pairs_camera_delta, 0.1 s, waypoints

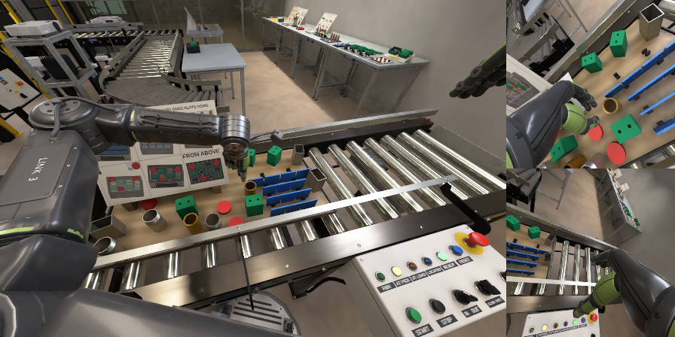R 355 -95 256, 0 68 73, 18 -72 67, 96, tips 15 -12 123, 21 106 124, 4 106 125, -13 107 122, -28 104 102. L -35 22 568, 4 82 57, 16 56 -81, 17, tips 15 -31 124, 24 -63 125, 6 -63 125, -10 -41 66, -22 -40 59. Base. Head 10 47. Camera 559, 0 -68 -73

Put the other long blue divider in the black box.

R: position x=+0 y=+0 z=+0 | L: position x=+80 y=-22 z=+44 rotation rx=+5.0 ry=-1.6 rz=-0.6 index index_x=+0 index_y=+0 index_z=+0 middle middle_x=+0 middle_y=-1 middle_z=+0 ring ring_x=+0 ring_y=+0 ring_z=-1 little little_x=+0 little_y=+0 little_z=+0 | base forward=+0 left=+0 turn_left=+0.0 | head pan=-0.2 tilt=+0.0
